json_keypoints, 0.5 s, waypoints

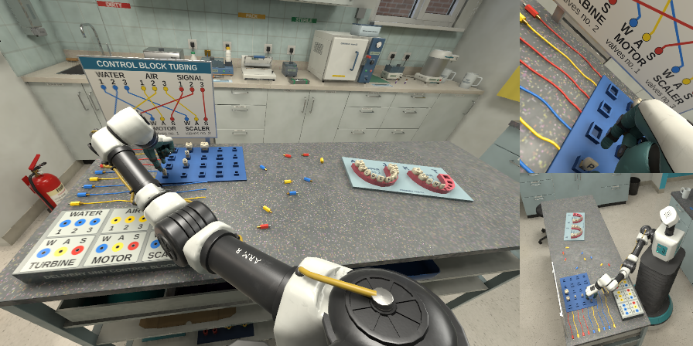R 714 -247 947, -5 -7 -100, 79 -61 0, 16, tips 15 25 124, 16 68 126, 6 43 74, -10 40 66, -21 39 60. Base. Head -46 35. Camera 100 -65 1385, 51 -58 -63, -71 -70 7
{"arm": {"points": [720.5, -238.2, 1066.5, 699.9, -235.9, 947.0, 728.4, -257.7, 947.0], "thumb": [15.1, 24.7, 124.4], "index": [15.5, 68.1, 125.8], "middle": [6.1, 43.1, 74.3], "ring": [-9.7, 40.1, 65.8], "little": [-21.3, 38.8, 59.7]}, "base": [0.0, 0.0, 0.000], "head": [-0.799, 0.618]}

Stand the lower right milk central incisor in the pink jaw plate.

{"arm": {"points": [720.4, -239.0, 1038.7, 704.9, -240.3, 919.1, 723.7, -254.7, 919.2], "thumb": [15.2, 32.1, 124.4], "index": [16.6, 56.1, 125.9], "middle": [6.1, 43.2, 74.5], "ring": [-9.8, 40.0, 65.7], "little": [-21.1, 38.9, 59.8]}, "base": [-0.1, 0.0, 0.001]}
